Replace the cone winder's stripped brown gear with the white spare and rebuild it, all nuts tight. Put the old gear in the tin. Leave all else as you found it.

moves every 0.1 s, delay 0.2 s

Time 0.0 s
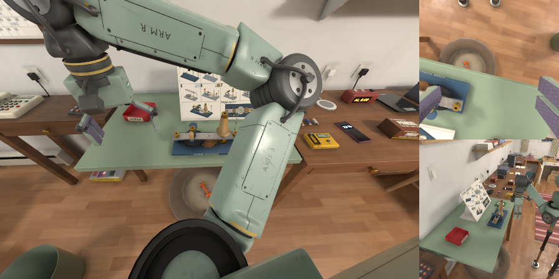C546 R449561313500600500404500472120e533532313 E483546

hold
R500497500
R500491500e500491500
R500483500e500482500
R500476500e500477500
R500475500e499477500
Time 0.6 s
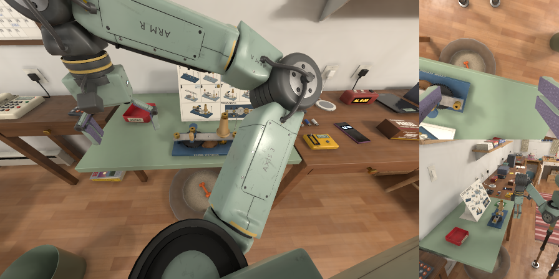C546 R449560313500600500404500472120e533533313 E483546

R500475500e499477500
R500477500e500478500
R500481500e501480500
R500488500e502483501
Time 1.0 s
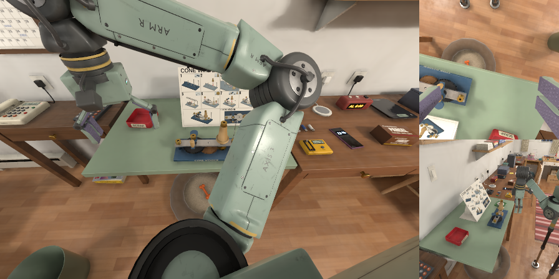C546 R449559313500600500404500472120e533533313 E483546

hold
hold
hold
hold
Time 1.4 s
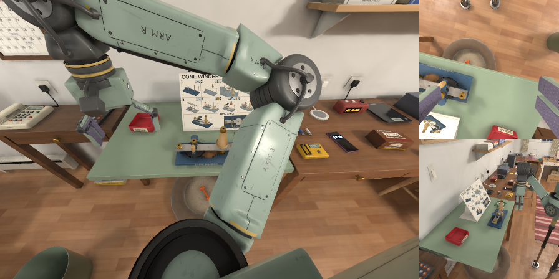C546 R449562313500600500404500472120e533532314 E483546

hold
B502501497
B512503486
B526507469
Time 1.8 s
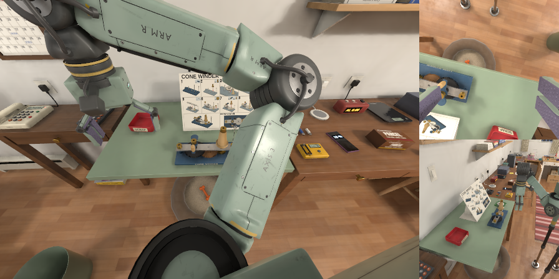C546 R449561313500600500404500472120e533533314 E483546

B540510453
B548512444
B550512441
B546511445
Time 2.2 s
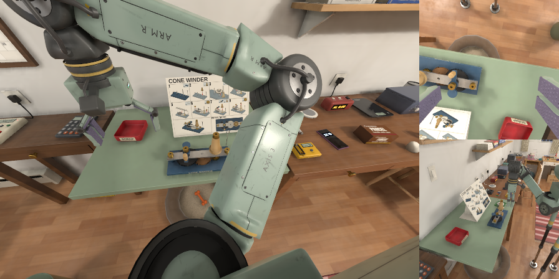C546 R449561313500600500404500472120e533532312 E483546

B536508457
B521505475
hold
hold
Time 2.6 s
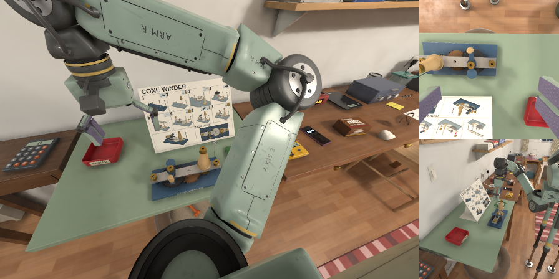C546 R449561313500600499404500472120e533532312 E483546

hold
hold
hold
hold
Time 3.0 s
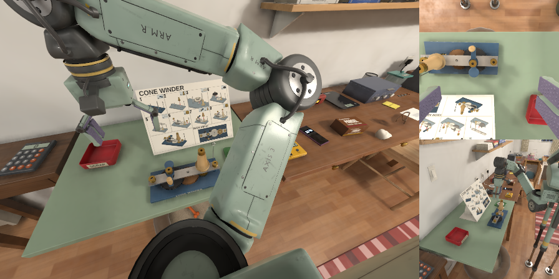C546 R449561313500600500404500472120e533533314 E483546

E501500
E514502
E538506
E561510
E568511
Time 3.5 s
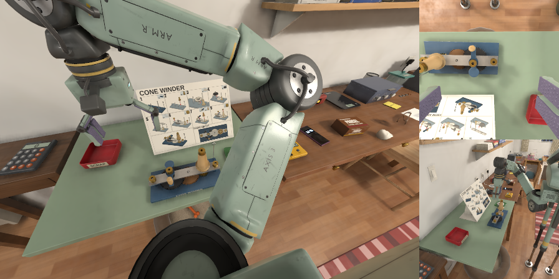C546 R450561314500600500404500473120e534532313 E484546

E553508
hold
hold
hold
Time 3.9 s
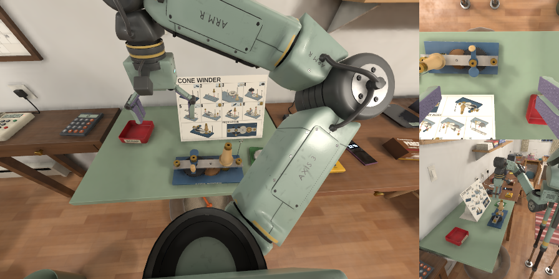C548 R473560324500600500400500498120e554532302 E498549

hold
hold
hold
R503500500500508500497
R507500500500517500500
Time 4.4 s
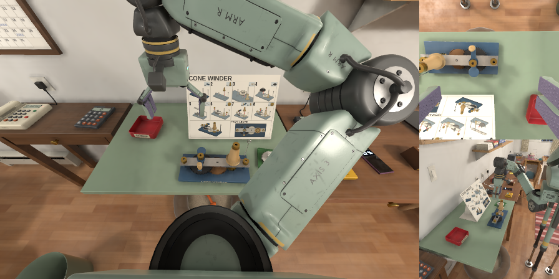C548 R477560325500600500400500502120e557532299 E501549

R513500500500529500490e509493482
R517500500500539500483e511496482
R519500500500546500500e513500483
R520500500500549500483e512499480
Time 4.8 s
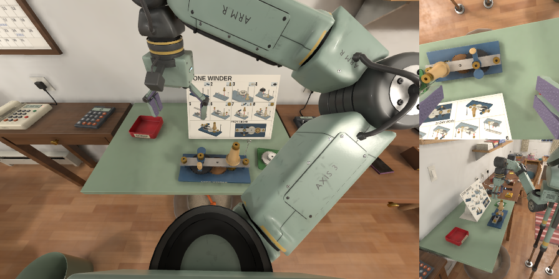C548 R480560325500600500404500527114e559529295 E501549

R521500501500550500500e512501481
R521500501500550500487e511500480
R521501500500549500500e511500481
R521502500500550500486e510499479
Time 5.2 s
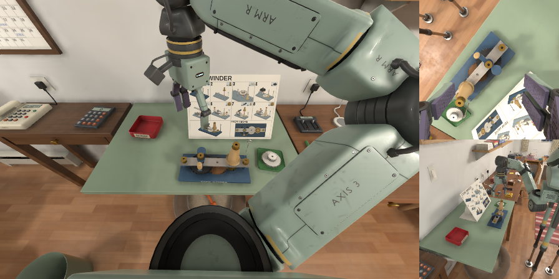C548 R489560325500600500446500584090e565529286 E501549

R521502501500550500500e510504485
R521502501500550500486e510510491
R521503500500550500500e510510491
R521504500500551500486e509507487
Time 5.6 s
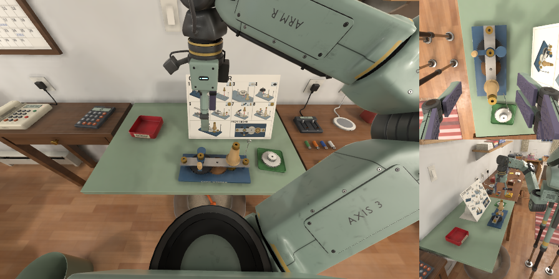C548 R498561325500600500518500598073e569530278 E501549

R521504500500550500500e509508489
R521505500500550499485e508508489
R521506501500550499500e507504485
R520507500500550500486e507505485
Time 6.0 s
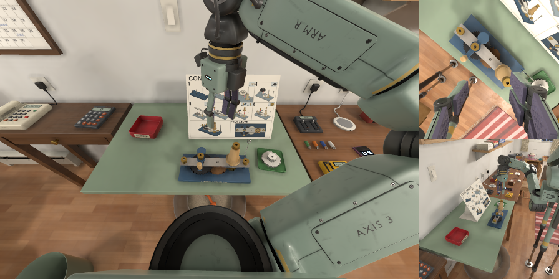C548 R507563325499600500581500559056e574534273 E501549

R520509500500549500500e508508487
R520512501500547500490e507508486
R517515501500540500500e506505484
R513517500500531500500e506507488
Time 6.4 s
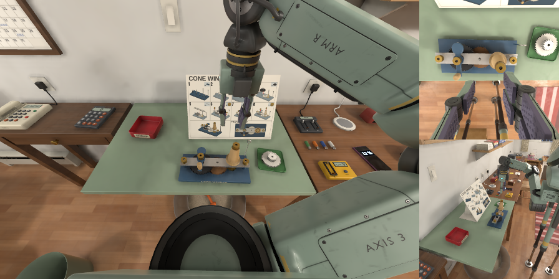C548 R516566325500600500599500489038e577537267 E501549

R507517500500517500500e505509495
R503516500500507500500
R500509500
hold
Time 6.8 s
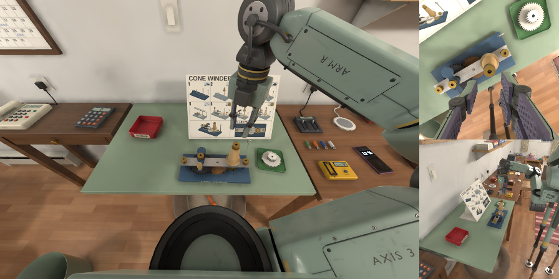C548 R522573325500600500584500445033e580540262 E501549

R500500500
hold
R500502500
R500511500
R500521499
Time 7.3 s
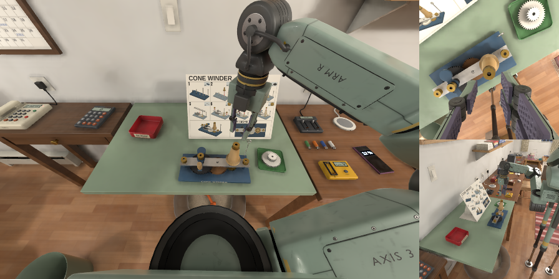C548 R522575325500600500583500444033e580541262 E501549

R500527499
R500529500
R500526500
R500519500
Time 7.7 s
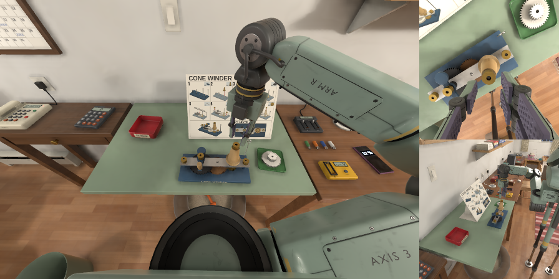C548 R522583325500600500583500445033e582545261 E501549

R500510500
hold
R500500500
R500500500499501500479
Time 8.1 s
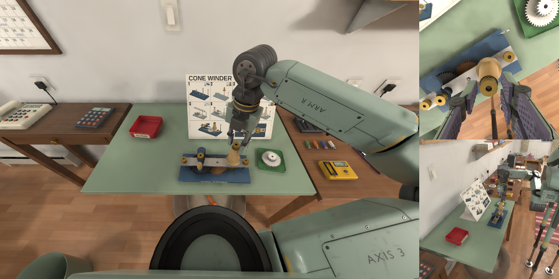C548 R522591325500600500583500445033e583548261 E501549

hold
R500500500500500500500
hold
hold
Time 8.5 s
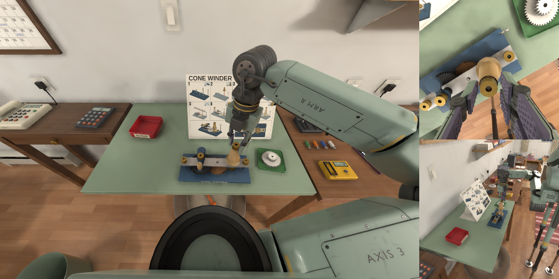C548 R522592325500600499583500444029e583548261 E501549

hold
hold
hold
hold
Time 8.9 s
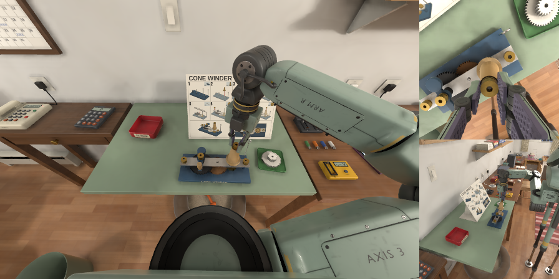C548 R522592325500600500583500444022e583548261 E501549

hold
R501500500500476500500e501506504
R501500500500452500500e502509505
R501500500500443500500e501504502
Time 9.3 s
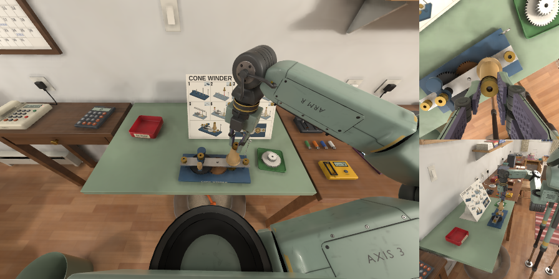C548 R522592325500600500583500444022e583548261 E501549

R501500500500441500500e500499499
R501500500500441500500e500500500
R501500500500442500500e500501500
R501500500500442500500e500498498
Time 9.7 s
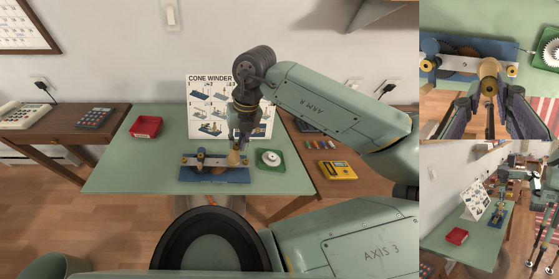C548 R522592325500600500598500518022e584550263 E501549

R500500500500441500500e500500500
R500500500500442500500e501502501
R500500500500442500500e500500500
R500500500500442500500e500499499
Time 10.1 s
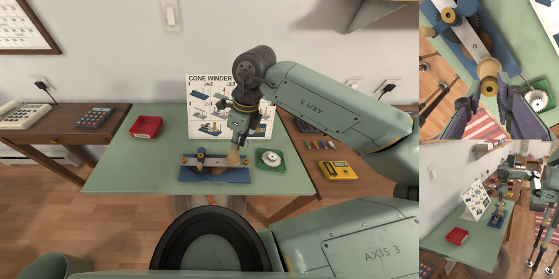C548 R522592325500600500551500586022e584550263 E501549

R500500500500442500500e500502501
R500500500500441500500e500500500
R500500500500442500500e499497499
R500500500500443500500e500501501
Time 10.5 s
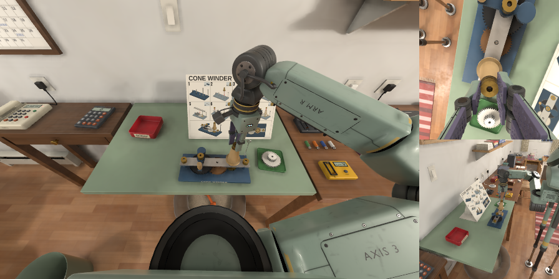C548 R522591325500600500467500595022e584551263 E501549

R500500500499443500500e500500501
R500500500499442500500e500498499
R500500499500442500500e501505502
R500499499500442500500e502511506
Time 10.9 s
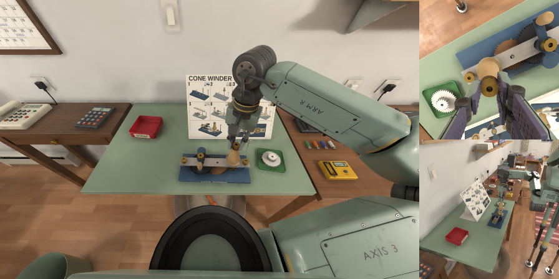C548 R522592325500600500407500537022e584551263 E501549

R500499499499445500511e502509506
R500500499499466500500
R500500500500492500500
R500500501500523500500e497486492
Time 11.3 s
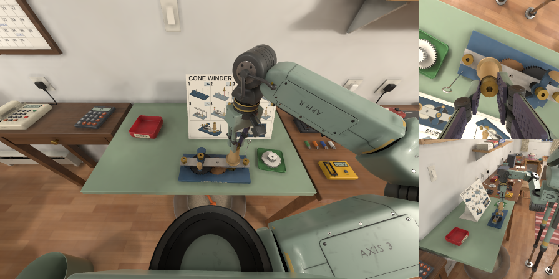C549 R522591325500600500410500456024e584553264 E501549

R500500500500547500500
R500499499500557500500e491467482
R500500500500559500500e493476487
R500500500500559500500e495486493
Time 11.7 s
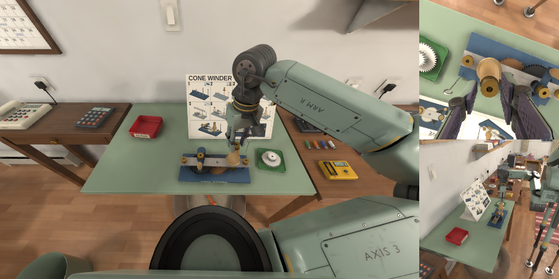C548 R522591325500600500402500479033e583548262 E501549

R500500500500558500500e499497498
R500500500500560500500e501503501
R500500500501559500500e501504501
R500500500500559500500e499497498
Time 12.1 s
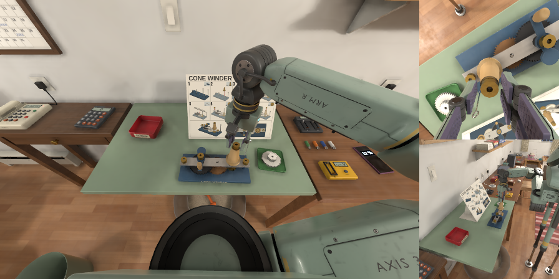C548 R522591325500600499422501562033e581541258 E501549

R500500500500559500500e499497499
R500500500500559500500e501503502
R500500500500559500500e501503502
R500500500500558500500e501503501
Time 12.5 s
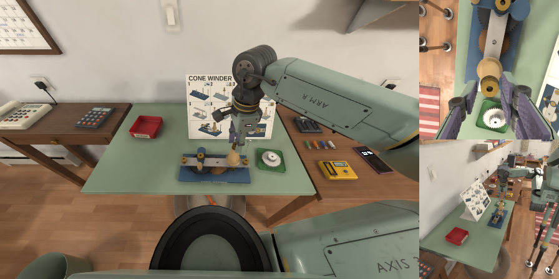C548 R522591325500600500498500600033e581541258 E501549

R500500500500558499500e500499499
R500500500500559499500e499498500
R500500500500559500500e500500500
R500500500500558500500e501502500
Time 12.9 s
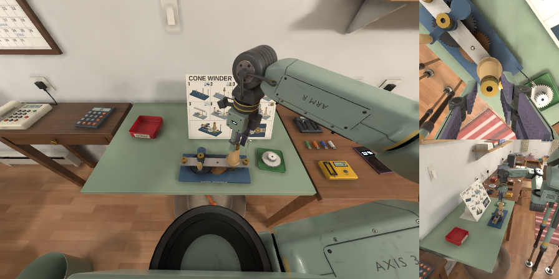C548 R522591325500600500576500565033e581542258 E501549

R500500500500558500500e499498499
R500500500500559500500e500499499
R500500500500560500500e500500500
R500500500500558499500e501502501
